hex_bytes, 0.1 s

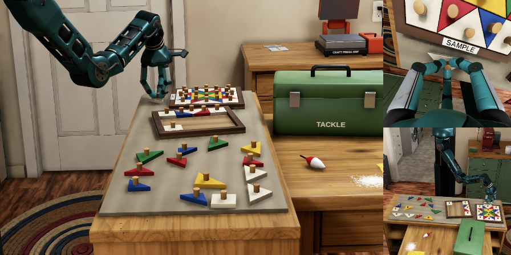R -121 472 1964, 0 100 0, -25 0 -97, 8, tips 0 -11 152, 11 6 152, -11 6 152. Base. Camera 1407, -1 29 96, 100 3 0

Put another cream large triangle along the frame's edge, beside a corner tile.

800800800800800800FFF800800800800800800800800800800800800
